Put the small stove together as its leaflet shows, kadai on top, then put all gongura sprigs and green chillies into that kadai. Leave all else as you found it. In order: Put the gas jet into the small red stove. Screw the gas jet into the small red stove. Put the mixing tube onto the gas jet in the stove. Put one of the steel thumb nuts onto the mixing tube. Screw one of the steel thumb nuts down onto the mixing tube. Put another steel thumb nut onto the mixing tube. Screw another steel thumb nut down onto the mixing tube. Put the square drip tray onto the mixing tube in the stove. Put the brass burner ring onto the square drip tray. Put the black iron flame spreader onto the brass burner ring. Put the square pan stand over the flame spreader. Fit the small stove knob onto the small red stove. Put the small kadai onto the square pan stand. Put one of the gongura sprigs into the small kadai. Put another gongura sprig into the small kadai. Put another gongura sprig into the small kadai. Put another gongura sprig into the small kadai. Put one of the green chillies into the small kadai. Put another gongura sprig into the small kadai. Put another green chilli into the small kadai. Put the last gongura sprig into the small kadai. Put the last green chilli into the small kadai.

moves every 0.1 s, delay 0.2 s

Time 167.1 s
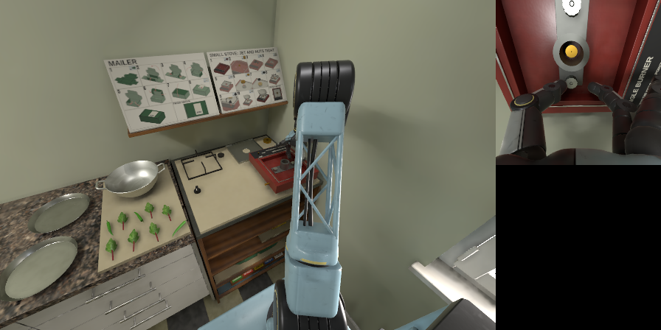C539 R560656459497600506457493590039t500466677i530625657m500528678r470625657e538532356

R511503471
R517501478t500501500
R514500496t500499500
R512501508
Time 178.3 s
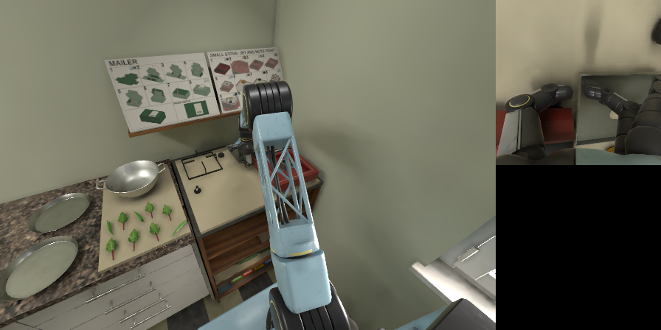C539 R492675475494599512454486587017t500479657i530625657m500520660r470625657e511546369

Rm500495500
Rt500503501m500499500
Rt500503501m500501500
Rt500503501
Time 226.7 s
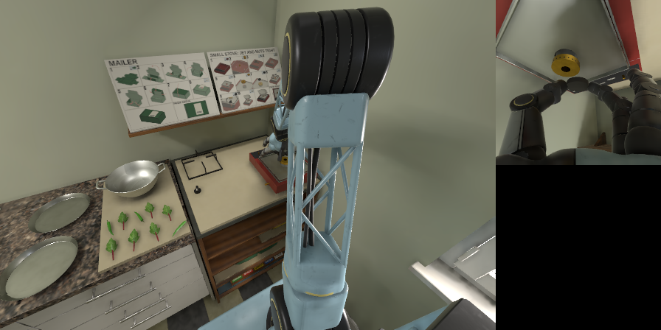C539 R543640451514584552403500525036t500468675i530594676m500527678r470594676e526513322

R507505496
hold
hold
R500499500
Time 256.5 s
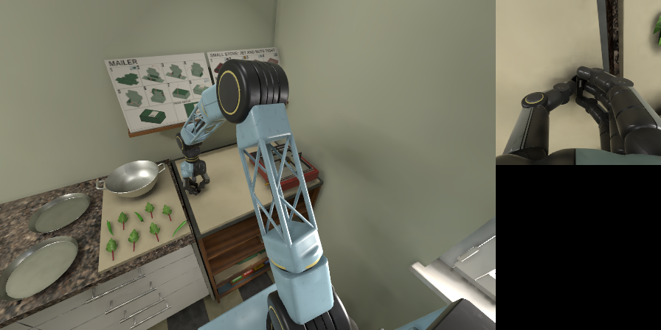C539 R434669415495600499402495480012t500485675i530505676m500521679r470505676e501530348

R525485518500498500500
R533481523499498500500
R542479530499497500500
R549478535500497501500
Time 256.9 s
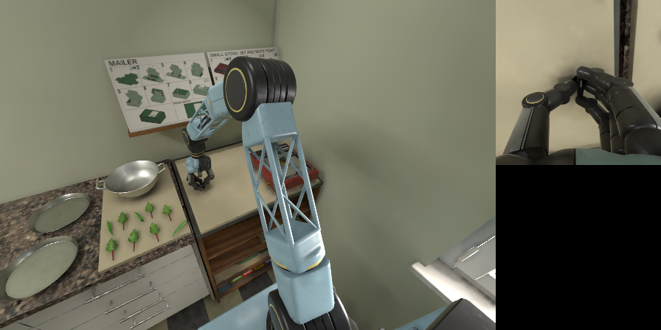C539 R441665421495600499403495478012t500486675i530505676m500522679r470505676e504529348

R553479538500496501500
R555481538500496501500
R555486539499495500500
R555488539500495500500
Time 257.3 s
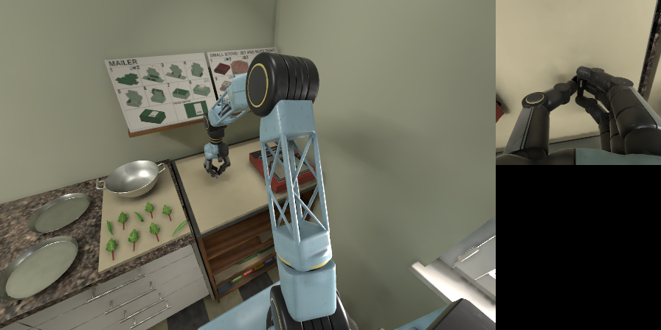C539 R459657433494600498404493474012t500486675i530505676m500522679r470505676e515528350

R555489539500495501500
R556489539500496501500
R556489539500496501500
R554490539500495500500
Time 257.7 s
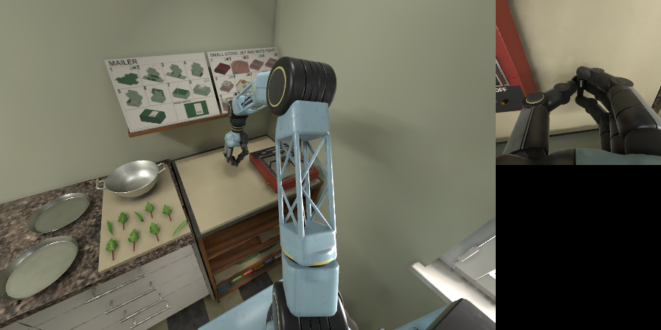C539 R482651450493600497406492467012t500486675i530505676m500522679r470505676e527531355

R550491535500496500500
R544493531500497500500
R533498523501497501500
R522502516
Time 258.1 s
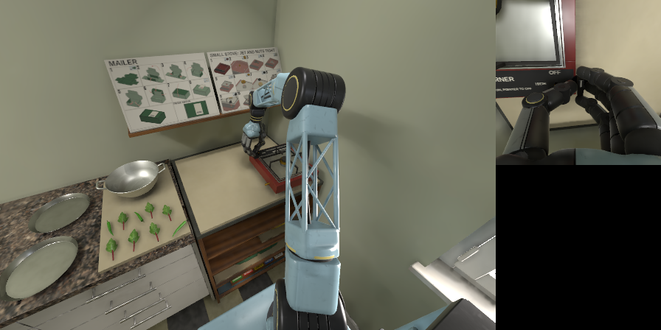C539 R507646467492600496409491461012t500486675i530505676m500522679r470505676e536538363

R511502508
R504501503500500499500
hold
hold
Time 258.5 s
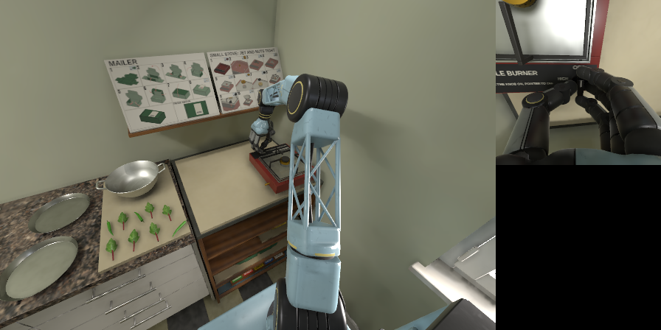C539 R515647473491599496410490458012t500486675i530505676m500522679r470505676e541542367

hold
R500501500500500501500
R500502500500499502500
R500503500499499502500
R500503499
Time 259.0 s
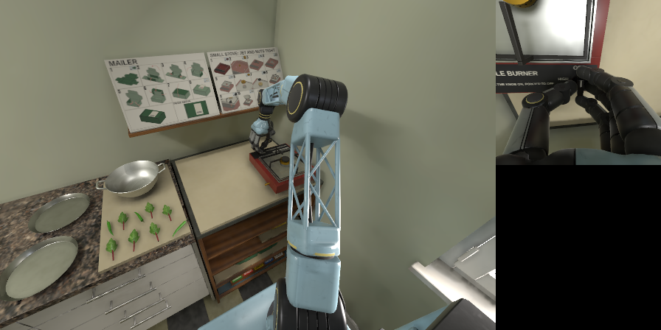C539 R515647473490599496410490458012t500486675i530505676m500522679r470505676e541543368

R500504500
R500504500
R500505500
R500506500
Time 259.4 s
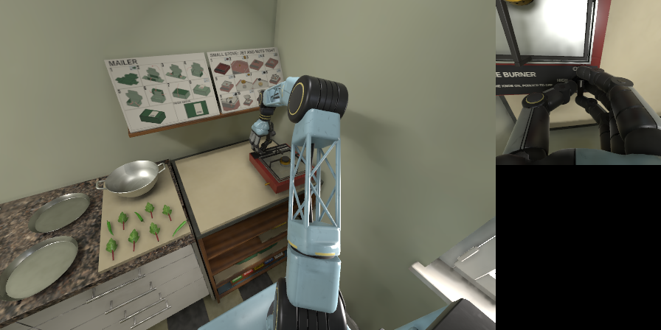C539 R515648473489599495410488458012t500486675i530505676m500522679r470505676e542543368

R500506500
R500505500
R500503500
hold
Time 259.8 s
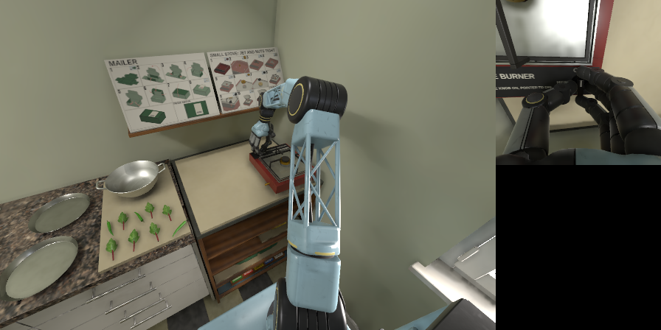C539 R515651473489599495410488458012t500486675i530505676m500522679r470505676e542544369

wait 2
R500499499
R500498499
hold
R500500500
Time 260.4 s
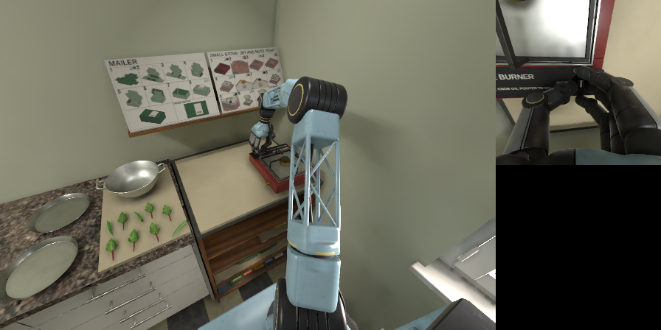C539 R515651473489599495410488458012t500486675i530505676m500522679r470505676e542544369

hold
hold
hold
hold
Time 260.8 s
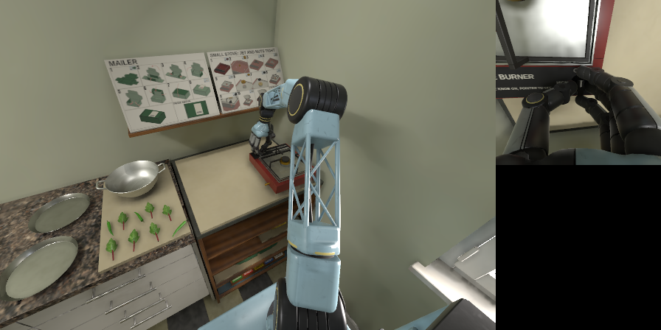C539 R515651473489599495410488458012t500486675i530505676m500522679r470505676e542544369

hold
Rt500507497i500501500m500490497r500501500
Rt500501499i500506501m500493498r500506501
Rt500494501i500513502m500498499r500513502
Rt500490501i500515502m500500499r500515502
Rt500490501
Rt500491501m500501499
Rt500497500
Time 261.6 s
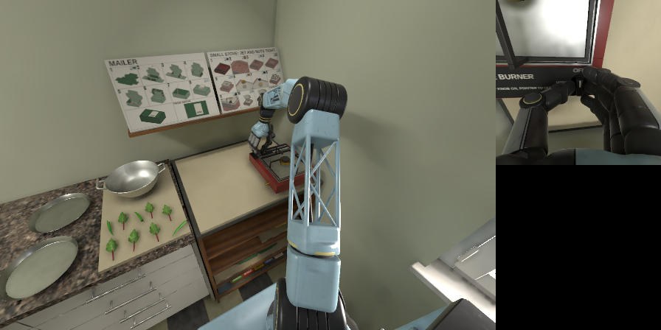C539 R515651473489599495410488458018t500480675i530518678m500521679r470518678e542544369

hold
Rt500501500
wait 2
R497500499502499497500
R495500498503498494500t500502500i500498500m500499500r500498500
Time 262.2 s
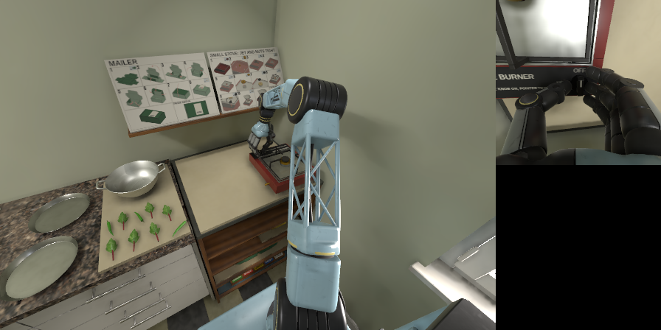C539 R515651473489599495410488458023t500476676i530522678m500522678r470521678e542544369

R495499498502498495500t500505500i500494500m500495500r500494500
R498499499
Rt500505500i500494500m500495500r500494500
Rt500505500i500494500m500499500r500494500
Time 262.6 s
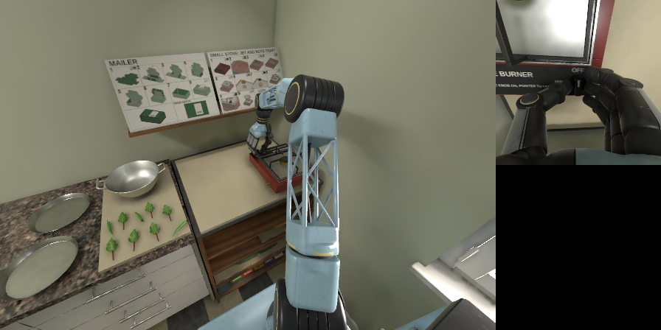C539 R514651473494600497411494456021t500477676i530521678m500521678r470520678e539543368

Rt500505500i500494500m500501500r500494500
Rt500499500i500494500m500501500r500494500
Rt500501500i500498500m500499500r500498500
Rt500505498i500498499m500496499r500498499
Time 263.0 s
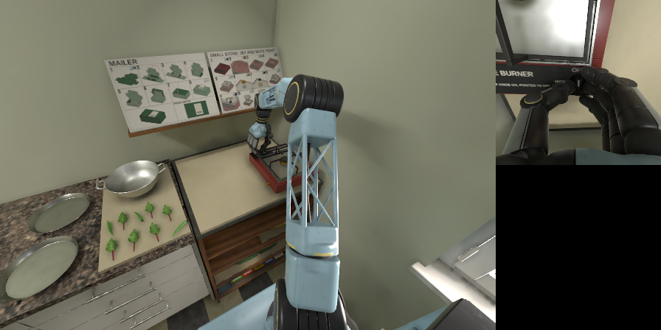C539 R514651473495600498411494455012t500482676i530512678m500518678r470512678e539543368

Rt500511496i500497498m500494498r500497498
Rt500514494i500495497m500493497r500495497
Rm500494498
Ri500497499m500493498r500497499
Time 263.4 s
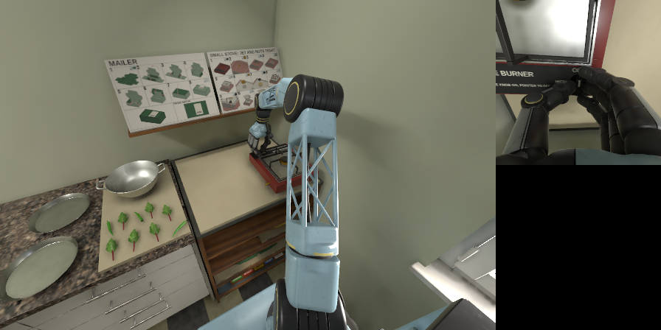C539 R514651473495600498411494455009t500484675i530508678m500516678r470508678e539543368

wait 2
R498500499t500512495
R498502499
R498503499
R498504499500500500500
R498505499
